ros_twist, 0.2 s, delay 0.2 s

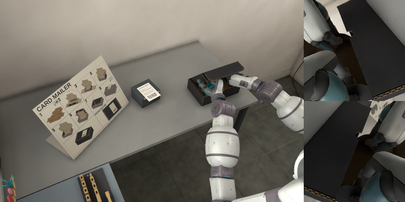R 791 -155 121, 92 -37 -14, 38 92 8, 0, tips 23 51 151, 27 69 154, 6 67 152. L 802 38 119, 95 27 -14, -28 96 -9, 0, tips 22 -52 151, 28 -71 153, 6 -68 151. Base. Camera 41 733 1081, 59 -31 -75, -47 -88 0

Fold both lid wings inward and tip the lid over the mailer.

right_twist: {linear: {x: -0.002, y: -0.002, z: -0.002}, angular: {x: -0.04, y: -0.01, z: -0.02}}
right_gripper: {position: 0.000}
right_thumb: {thumb_x: 0.000, thumb_y: 0.000, thumb_z: 0.000}
right_index: {index_x: 0.000, index_y: 0.000, index_z: 0.000}
right_middle: {middle_x: -0.005, middle_y: 0.008, middle_z: 0.003}
left_twist: {linear: {x: -0.003, y: -0.001, z: -0.002}, angular: {x: 0.02, y: -0.02, z: 0.00}}
left_gripper: {position: 0.000}
left_thumb: {thumb_x: 0.004, thumb_y: -0.008, thumb_z: -0.002}
left_index: {index_x: 0.000, index_y: 0.000, index_z: 0.000}
left_middle: {middle_x: -0.001, middle_y: -0.007, middle_z: 0.007}
cmd_vel: {linear: {x: 0.000, y: 0.000}, angular: {z: 0.00}}
